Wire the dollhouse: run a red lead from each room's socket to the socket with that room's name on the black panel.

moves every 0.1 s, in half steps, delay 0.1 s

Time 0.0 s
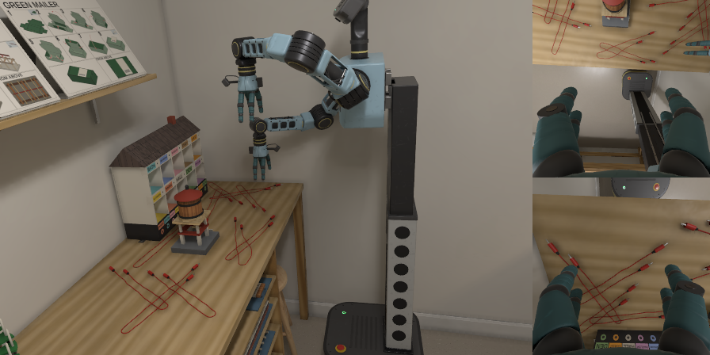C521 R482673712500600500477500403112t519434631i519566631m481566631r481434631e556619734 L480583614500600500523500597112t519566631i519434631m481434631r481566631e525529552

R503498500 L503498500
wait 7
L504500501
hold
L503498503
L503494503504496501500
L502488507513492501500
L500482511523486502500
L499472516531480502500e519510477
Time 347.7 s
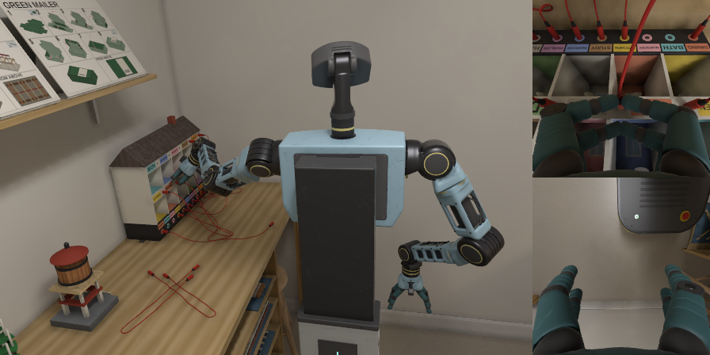C521 R608756566500600500404500528112t519434631i519566631m481566631r481434631e633662506 L391664678433572520471500404002t519508609i519490610m481495608r481505607e448634594

Lt500489491i500518485m500513488r500486488
Lt500487489i500519482m500515486r500485486
L491500497t500486488i500521480m500516484r500484484
Lt500486487i500522478m500517482r500483483
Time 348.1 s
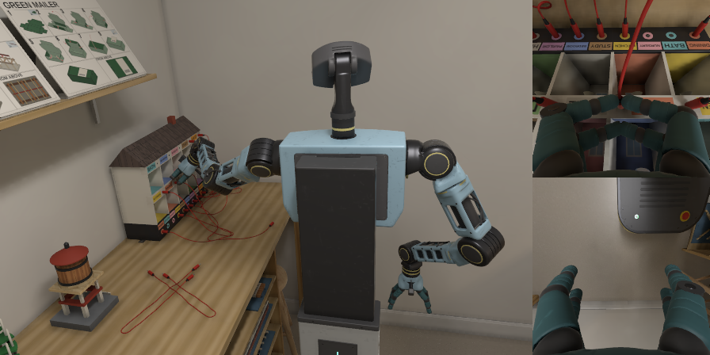C521 R608756566500600500404500528112t519434631i519566631m481566631r481434631e633662506 L390664678433572520471500404001t519508609i519490610m481495608r481505607e448633594

hold
Lm500517483
hold
hold
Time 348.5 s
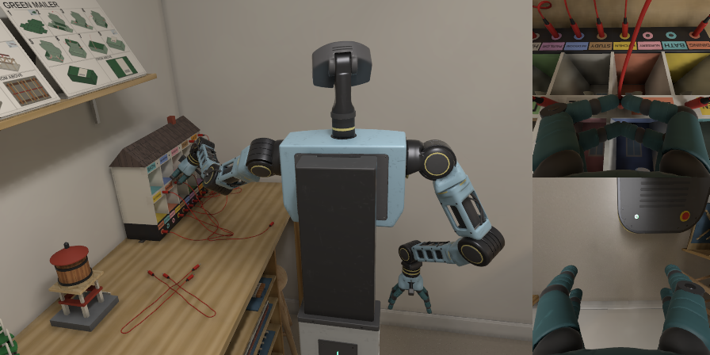C521 R608756566500600500404500528112t519434631i519566631m481566631r481434631e633662506 L390664678433572520471500404001t519508609i519490610m481495607r481504607e448633594

hold
hold
hold
L491500497503500511500
L491498497508500521500t500484485i500523475m500519480r500481480
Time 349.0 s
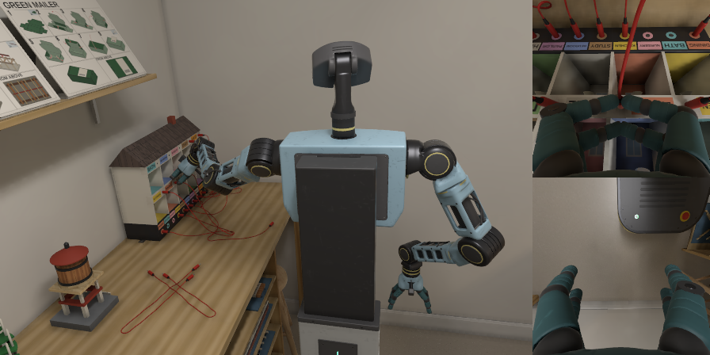C521 R608756566500600500404500528112t519434631i519566631m481566631r481434631e633662506 L390664678433572520471500404001t519508609i519490610m481495607r481504607e448633594

L491496497509500531500t500484484i500524474m500519478r500481479
L491496497511500532500
L487500499508500524500
L482502499
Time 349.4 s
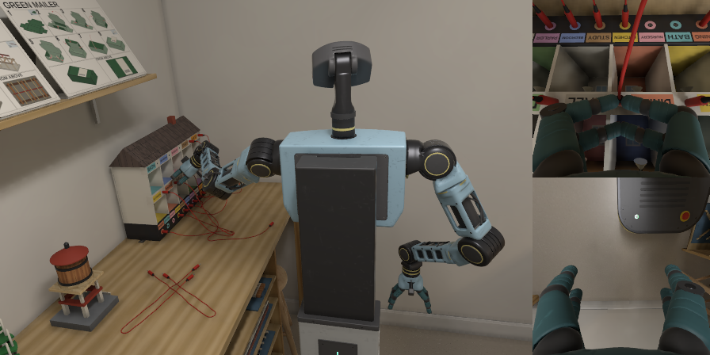C521 R608756566500600500404500528112t519434631i519566631m481566631r481434631e633662506 L390663678424561523471500404001t519507608i519490610m481495607r481504607e447636591

L477504501
L475504501
L473504499
L473506499
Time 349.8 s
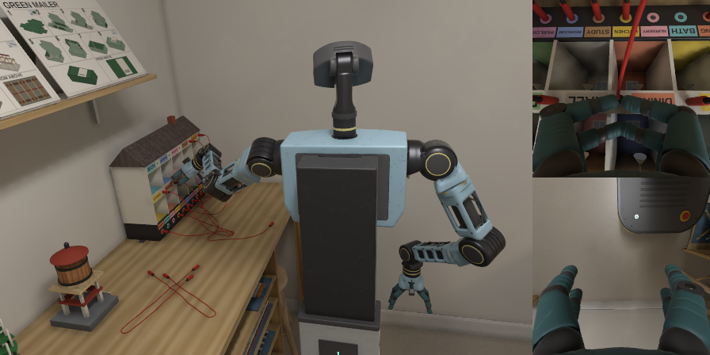C521 R608757565500600500404500528112t519434631i519566631m481566631r481434631e633662506 L389663678421557524471500404001t519507608i519489610m481495607r481504607e447637590

L476504499
hold
L480502498
hold
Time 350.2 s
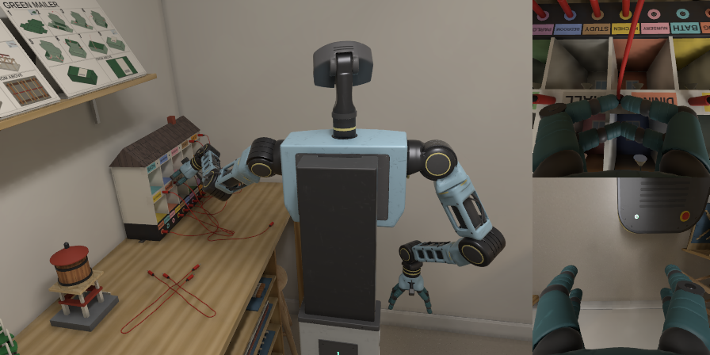C521 R608757566500600500404500528112t519434631i519566631m481566631r481434631e633662506 L388663678421557524470500405001t519507608i519489610m481495607r481504607e447637590

hold
L494500497
L503498497t500485486m500519479
L506498497t500490490i500519481m500513486r500487486
Lt500500498i500506493m500500497r500500497
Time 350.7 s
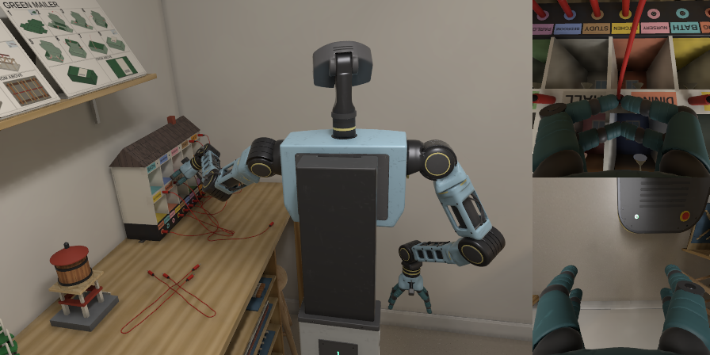C521 R608756566500600500404500528112t519434631i519566631m481566631r481434631e633662506 L388663678421557524470500404001t519507608i519489610m481495607r481504607e447637590

Lt500509501i500495499m500489502r500511502
Lt500510501i500493500m500488502r500512502
Lt500510502i500491502
Lt500504501i500495501
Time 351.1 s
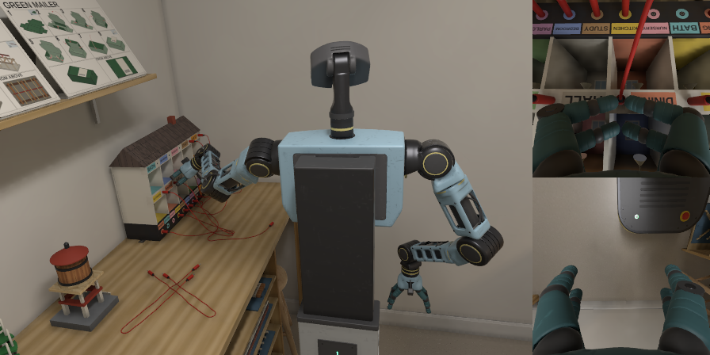C521 R607756566500600500404500527112t519434631i519566631m481566631r481434631e633662506 L388663678421556524471500404010t519514608i519487608m481488608r481511608e447637590

hold
L504496496t500499500
L514490494499498499500
L524484489498498496500
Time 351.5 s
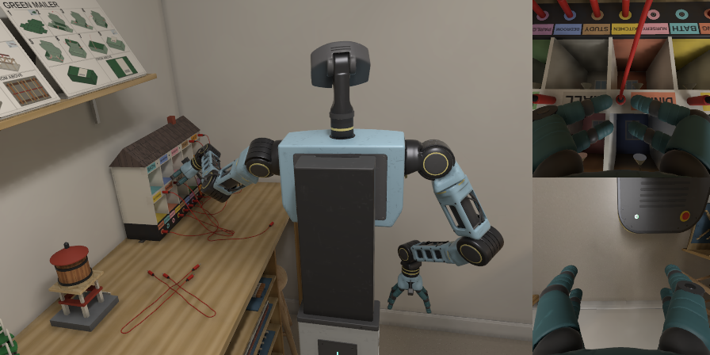C521 R607756566500600500404500528112t519434631i519566631m481566631r481434631e633662506 L388663678421556524471500404019t519518609i519483609m481483609r481517609e447637590

L538476486497498492500
L550470482497498489500
L557466480497498489500
L559466476497500486500t500502500i500499500m500499500r500502500
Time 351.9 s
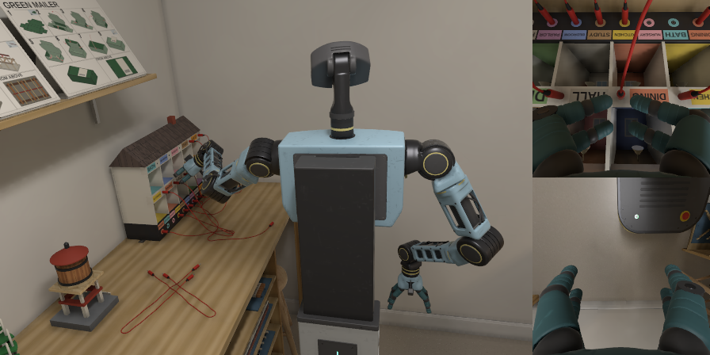C521 R607756566500600500404500528112t519434631i519566631m481566631r481434631e633662506 L394660676423560523472500404018t519517609i519483609m481483609r481517609e447638589

L542472452494512483500
L525480424494524480500t500501500
L508490401489532476500
L500498390488532472500
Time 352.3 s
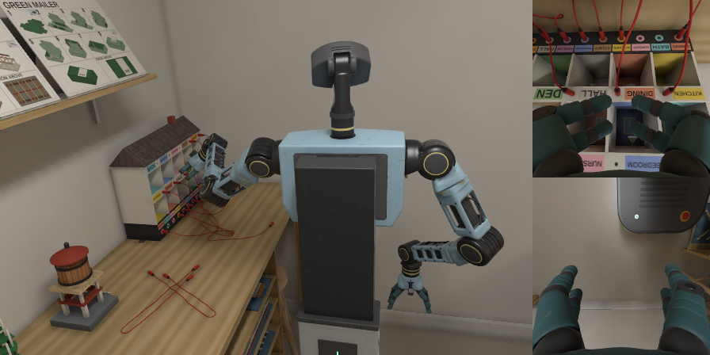C521 R607756566500600500404500528112t519434631i519566631m481566631r481434631e633662506 L402656670430567525467500406021t519519609i519482609m481482609r481518609e444641583

L495506386484530471500e483530410
L492514383482528469500
L491522379481528471500
L489528374479526472500
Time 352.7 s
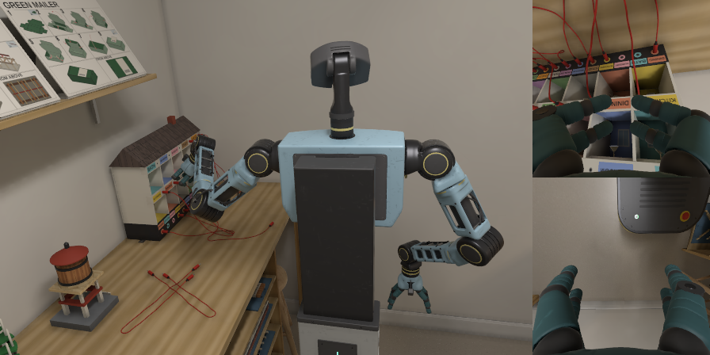C521 R607756566500600500404500528112t519434631i519566631m481566631r481434631e633662506 L402657653447579531450500413020t519518609i519482609m481482609r481519609e440646567

L488532370482526478500
L486534369485526483500
L486538369490526490500
L488540370494526495500
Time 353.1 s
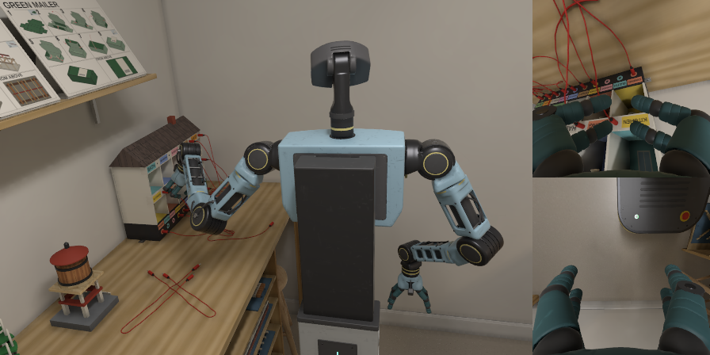C521 R607756566500600500404500528112t519434631i519566631m481566631r481434631e633662506 L400662632463588530437501422020t519518609i519482609m481482609r481519609e442651553

L488544370499524501500
L486546372504524507500
L486550372512526511500
L486550374516526515500e601516387
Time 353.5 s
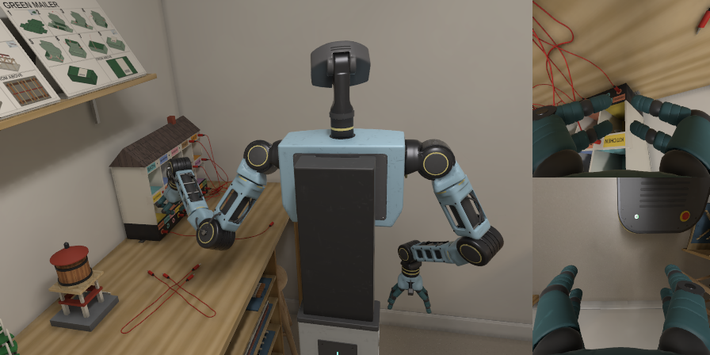C521 R607756566500600500404500528112t519434631i519566631m481566631r481434631e633662506 L398669611469589534426501432020t519518609i519482609m481482609r481519609e450656534

L488554376522526518500e614510396
L488558379525526518500e616502409
L490566383527528518500e608494423
L490572386526528516500e589488441
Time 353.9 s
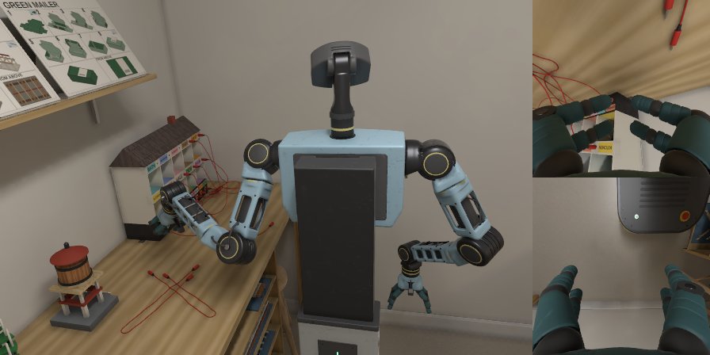C521 R607756566500600500404500528112t519434631i519566631m481566631r481434631e633662506 L396678592468581549416501445020t519518609i519482609m481482609r481519609e468658516

L490572400522526515500e565488460
L493566417516524509500e537490475
L495554441509520505500
L497542462503516503500
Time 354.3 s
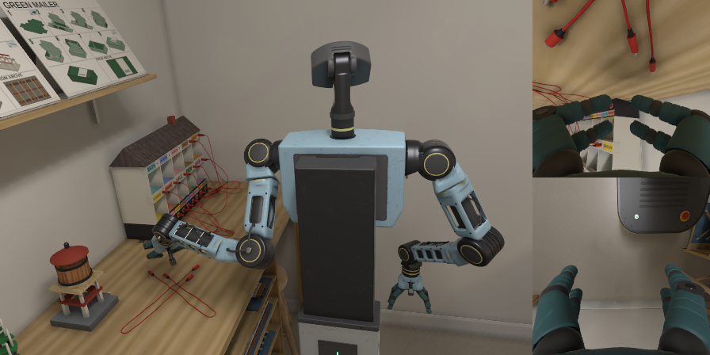C521 R607756565500600500404500528112t519434631i519566631m481566631r481434631e633662506 L395689575471571564409501459020t519518609i519482609m481482609r481519609e480656508

L499526480
hold
hold
L501500501500500500500
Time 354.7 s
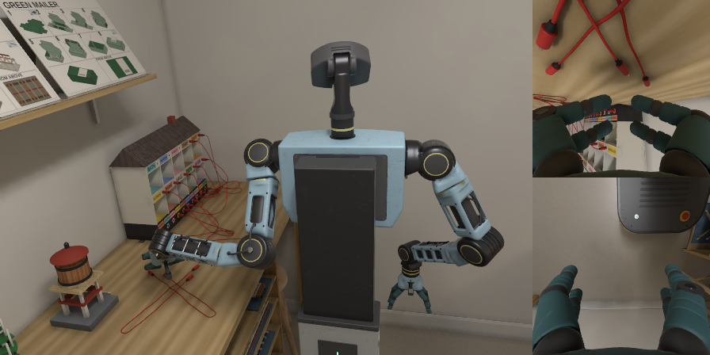C521 R607756565500600500404500528112t519434631i519566631m481566631r481434631e633662506 L395695570475570567406500465020t519518609i519482609m481482609r481519609e480655507

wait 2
L501528501500498500500
L503556506500496500500
L503570506500494500500
L503562506
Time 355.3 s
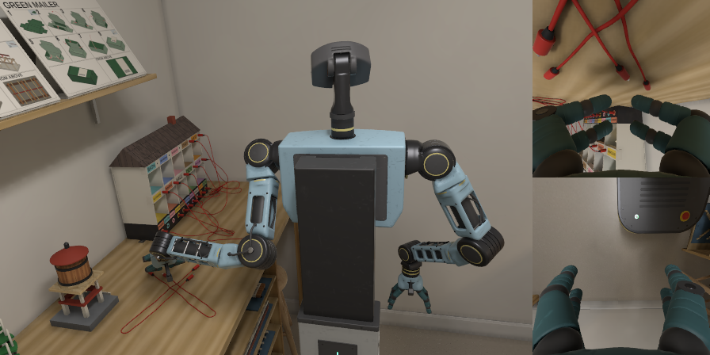C521 R607756565500600500404500528112t519434631i519566631m481566631r481434631e633662506 L395699570474569567407500465020t519518609i519482609m481482609r481519609e481656508

L501544501500496500500
L503530500
hold
hold
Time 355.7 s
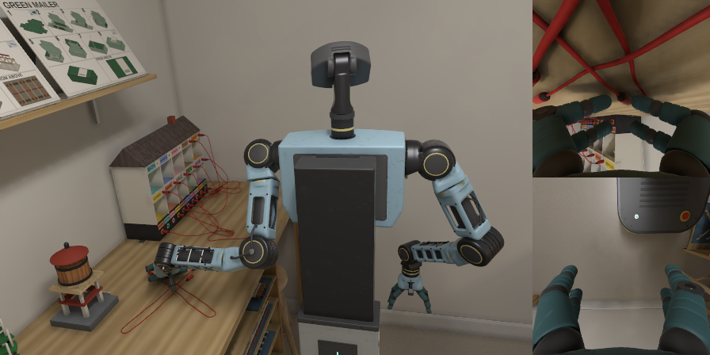C521 R607756566500600500404500528112t519434631i519566631m481566631r481434631e633662506 L395707571473569567407500462020t519518609i519482609m481482609r481519609e482658511

L500504500
Lt500495500i500505500m500505500r500495500
hold
Lm500505500
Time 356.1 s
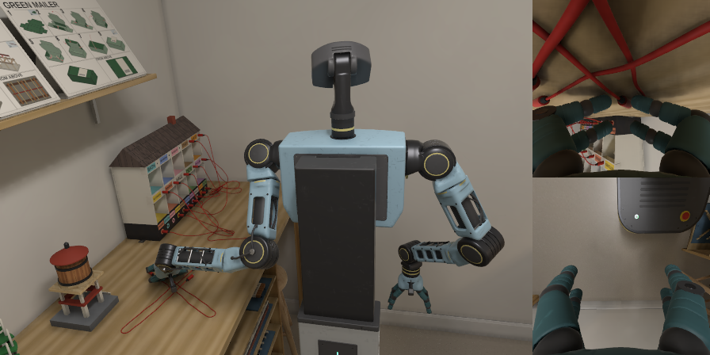C521 R607756565500600500404500528112t519434631i519566631m481566631r481434631e633662506 L395708571473569567407500462019t519518609i519482609m481482609r481518609e482658511

Lt500495500i500505500m500505500r500495500
Lt500495500m500505500r500495500
Li500504500m500505500r500495500
Lt500501501i500499501m500505500r500495500
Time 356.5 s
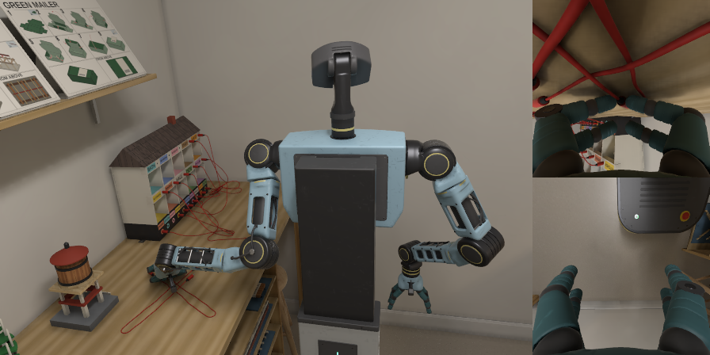C521 R607756565500600500404500528112t519434631i519566631m481566631r481434631e633662506 L395708570473570567407500462007t519511608i519488608m481488609r481512609e482658511

Lm500505500r500495500
Lm500505500r500495500
Lt500499500i500501500m500501499r500499499
Lt500496498i500505497m500504496r500496496
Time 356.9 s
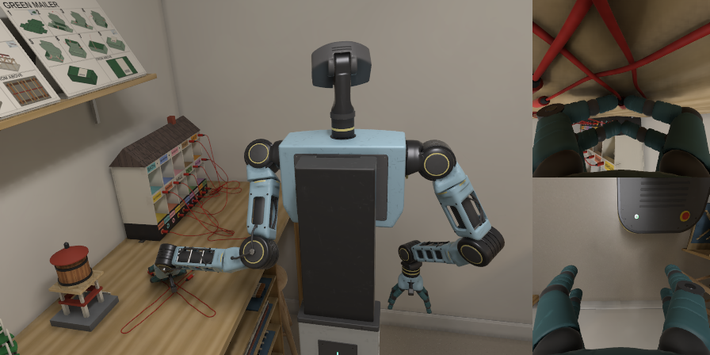C521 R607756565500600500404500528112t519434631i519566631m481566631r481434631e633662506 L395708571473570567407500462006t519511608i519489608m481493609r481507609e482658511

Lt500494497i500509495m500507493r500493493
L500500500r500493494
L501492501m500507495r500493495
L501484501t500495497i500508495m500507495
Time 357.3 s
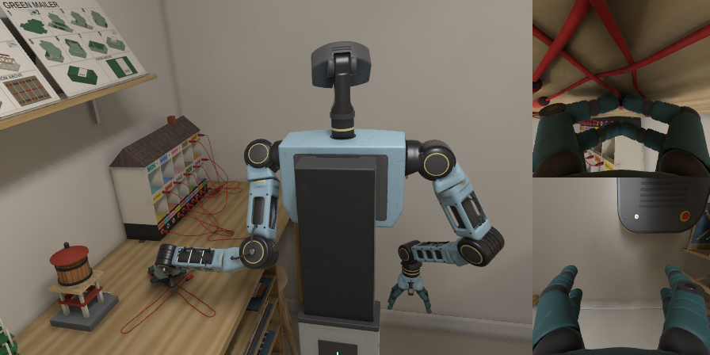C521 R607756565500600500404500528112t519434631i519566631m481566631r481434631e633662506 L395708570473570567407500462002t519509608i519490607m481495607r481506607e482658511

L500470500t500495497i500507496m500506496r500494496
L500458500t500497499i500504498m500503498r500497499
L500450500t500498499i500503499m500502499r500498499
L500452500i500503498
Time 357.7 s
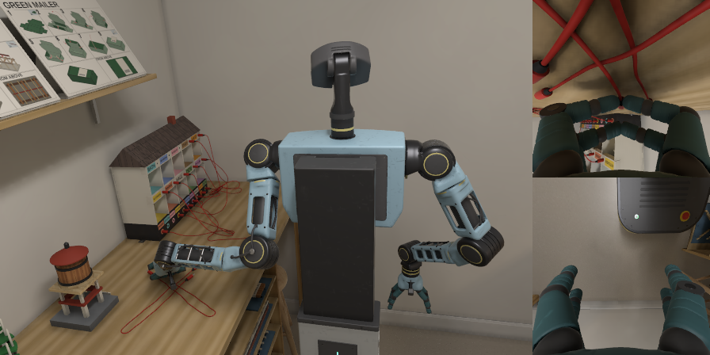C521 R607756566500600500404500528112t519434631i519566631m481566631r481434631e633662506 L395704571473569567407500462002t519509608i519490608m481495608r481506607e482657510

L500466500m500503498
Li500504498r500497498
hold
hold
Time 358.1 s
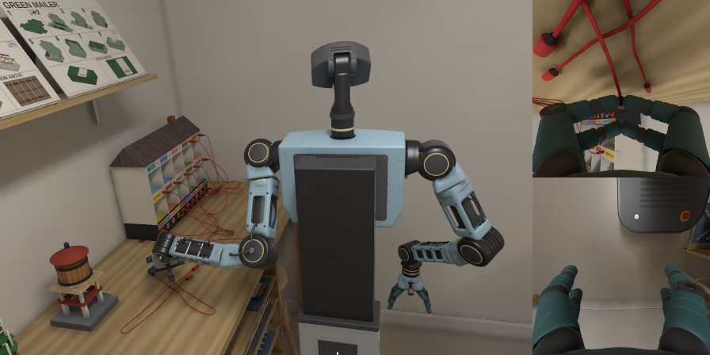C521 R607756565500600500404500528112t519434631i519566631m481566631r481434631e633662506 L395698571473569567407500462002t519509608i519490608m481494608r481506608e482656508

hold
hold
hold
L500500503
hold
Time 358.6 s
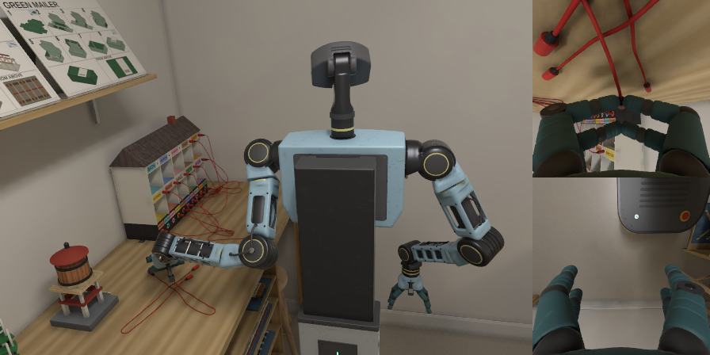C521 R607756565500600500404500528112t519434631i519566631m481566631r481434631e633662506 L395698571473569567407500462002t519509609i519491608m481494608r481506608e482656508

hold
hold
L508488515499492499500t500497498i500505497m500505497r500496497e512506508
L517476535496484499500t500494497i500508495m500508495r500493495e520510514
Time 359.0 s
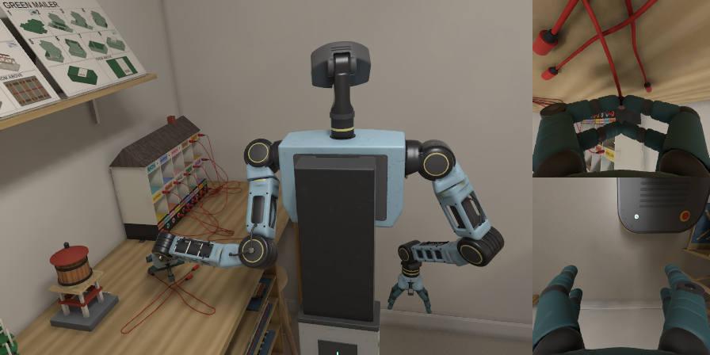C521 R607756566500600500404500528112t519434631i519566631m481566631r481434631e633662506 L395698571473569567407500462002t519509609i519491608m481494608r481506608e481656508

L530462561489474495500t500493495i500509493m500509493r500491493e519516521
L539454584481468491500i500510493m500509493e507522531
L547452599476466485500t500492494i500511491m500510492r500490492e486528547
L550454605473466482500t500491493i500513489m500512490r500488490e467532565
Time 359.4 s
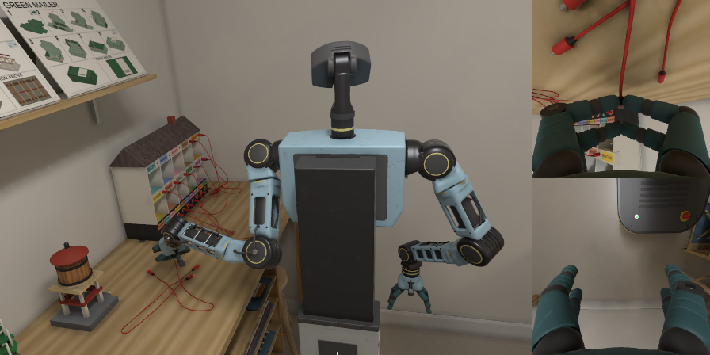C521 R607756565500600500404500528112t519434631i519566631m481566631r481434631e633662506 L400693581467575557414500449002t519509609i519491609m481495608r481506608e484658511

L553458610474466481500t500490491i500515487m500514488r500486488e453534582
L554460612477466481500t500488490i500517485m500515486r500485486e448534596
L557460614484468485500t500487489i500518483m500517484r500483485
L559462616491468492500t500486487i500520480m500518481r500482482
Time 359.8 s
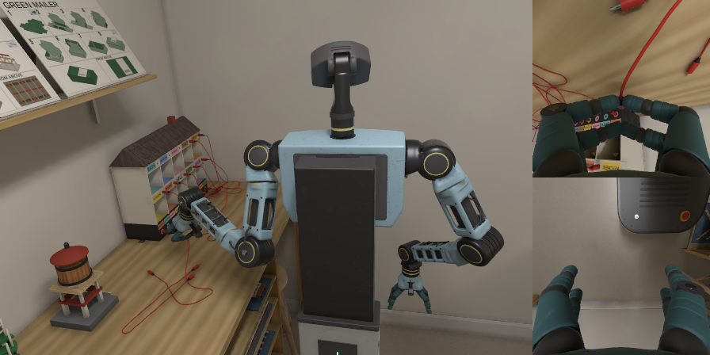C521 R607756566500600500404500528112t519434631i519566631m481566631r481434631e633662506 L408686599466586539425500434002t519509609i519491609m481496608r481505607e478664523

L560466617500470500500
L561470616506470508500t500488490i500517485m500515486r500485487
L560472614513470515500t500491493i500514489m500512490r500489491
L558476610518470522500t500493495i500510492m500508493r500492494
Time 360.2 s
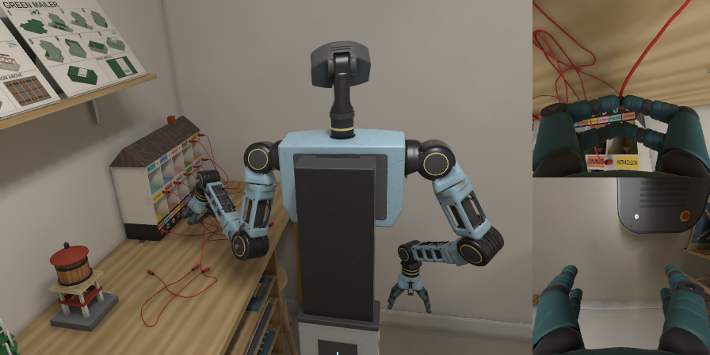C521 R607756566500600500404500528112t519434631i519566631m481566631r481434631e633662506 L418681618459586531438500421002t519509609i519491609m481496608r481505607e474667540

L554480603522472529500e539508561
L549486593521472533500t500492494i500511491m500510492r500490492e541506553
L548492586519474535500t500491493i500513489m500512490r500488490
L545500581519474535500t500490491i500515487m500514487r500486488
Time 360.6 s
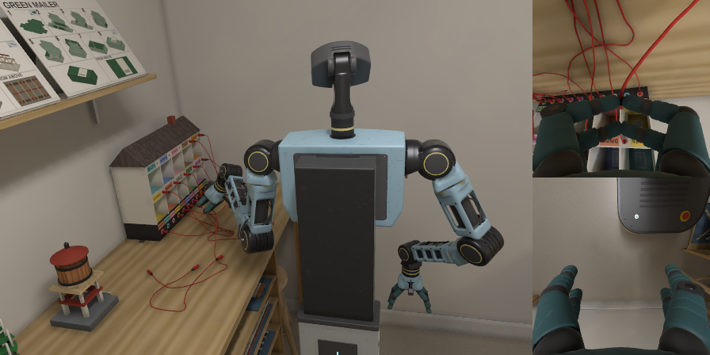C521 R607756566500600500404500528112t519434631i519566631m481566631r481434631e633662506 L426678636441574531453500412002t519509609i519491609m481495608r481505608e478669551

L538506574515474531500t500488490i500517485m500515485r500485486
L532512563512476525500t500487489i500519483m500517483r500483484
L523514549508478518500t500486487i500520480m500518481r500482482
L515514534506484511500t500487488i500519482m500517483r500483484
